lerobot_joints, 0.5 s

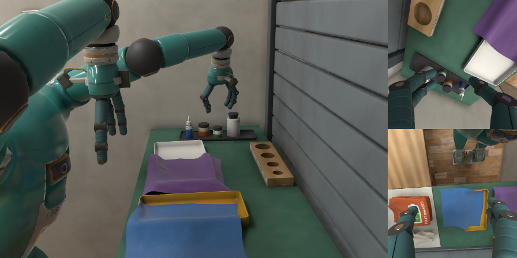R joints 152 83 -75 127 133 -101 -8, 327 -176 243, 0 0 -100, 0 100 0, 126, tips 0 -75 146, 12 74 147, -12 74 147. L joints 148 3 113 80 -122 -83 -22, 574 374 159, -3 25 -97, -89 -45 -9, 60, tips 0 40 145, 12 -37 146, -12 -37 146. Torso joints 335. Base. Camera 484 -841 477, 0 95 -31, 100 -1 -3
{"right_j1.pos": 152.0, "right_j2.pos": 83.0, "right_j3.pos": -74.6, "right_j4.pos": 126.6, "right_j5.pos": 133.3, "right_j6.pos": -100.5, "right_j7.pos": -8.3, "right_grip.pos": 100, "right_thumb_x.pos": 0.0, "right_thumb_y.pos": -74.9, "right_thumb_z.pos": 145.6, "right_index_x.pos": 11.5, "right_index_y.pos": 73.6, "right_index_z.pos": 146.7, "right_middle_x.pos": -11.5, "right_middle_y.pos": 73.6, "right_middle_z.pos": 146.7, "left_j1.pos": 148.3, "left_j2.pos": 3.4, "left_j3.pos": 112.9, "left_j4.pos": 80.2, "left_j5.pos": -121.6, "left_j6.pos": -82.7, "left_j7.pos": -22.1, "left_grip.pos": 48, "left_thumb_x.pos": 0.0, "left_thumb_y.pos": 39.8, "left_thumb_z.pos": 145.1, "left_index_x.pos": 11.5, "left_index_y.pos": -37.4, "left_index_z.pos": 146.3, "left_middle_x.pos": -11.5, "left_middle_y.pos": -37.4, "left_middle_z.pos": 146.3, "t1.pos": 335.4, "forward.pos": 0.0, "left.pos": 0.0, "turn_left.pos": 0.0}

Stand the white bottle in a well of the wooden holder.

{"right_j1.pos": 152.0, "right_j2.pos": 83.0, "right_j3.pos": -74.6, "right_j4.pos": 126.6, "right_j5.pos": 133.4, "right_j6.pos": -100.5, "right_j7.pos": -8.3, "right_grip.pos": 100, "right_thumb_x.pos": 0.0, "right_thumb_y.pos": -74.9, "right_thumb_z.pos": 145.6, "right_index_x.pos": 11.5, "right_index_y.pos": 73.6, "right_index_z.pos": 146.8, "right_middle_x.pos": -11.5, "right_middle_y.pos": 73.6, "right_middle_z.pos": 146.8, "left_j1.pos": 145.5, "left_j2.pos": 11.8, "left_j3.pos": 115.1, "left_j4.pos": 72.2, "left_j5.pos": -123.4, "left_j6.pos": -74.9, "left_j7.pos": -41.5, "left_grip.pos": 52, "left_thumb_x.pos": 0.0, "left_thumb_y.pos": 42.5, "left_thumb_z.pos": 145.2, "left_index_x.pos": 11.5, "left_index_y.pos": -40.6, "left_index_z.pos": 146.4, "left_middle_x.pos": -11.5, "left_middle_y.pos": -40.6, "left_middle_z.pos": 146.4, "t1.pos": 335.3, "forward.pos": -0.2, "left.pos": 0.3, "turn_left.pos": 0.0}
